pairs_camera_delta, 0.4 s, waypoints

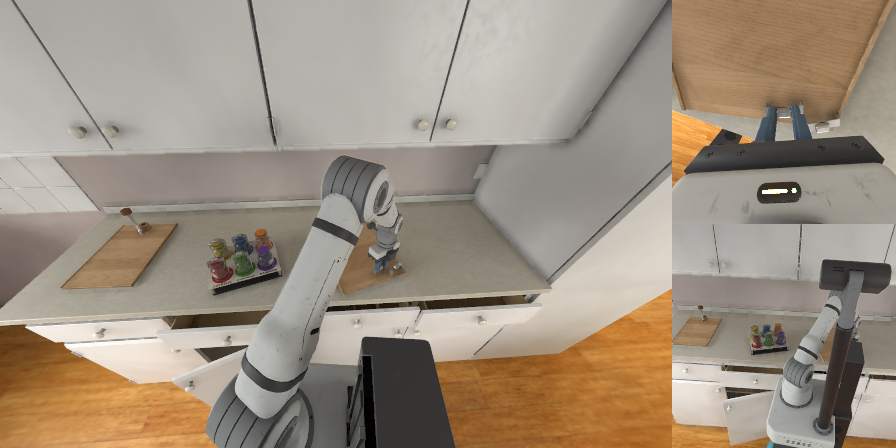R 173 164 869, 0 76 65, 82 -37 44, 21. Base. Head -87 41. Camera 742, 0 -76 -66

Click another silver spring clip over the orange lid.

position x=-33 y=-43 z=-29 rotation rx=+0.3 ry=+1.5 rz=+1.2 grip=-10 | base forward=+0 left=+0 turn_left=+0.0
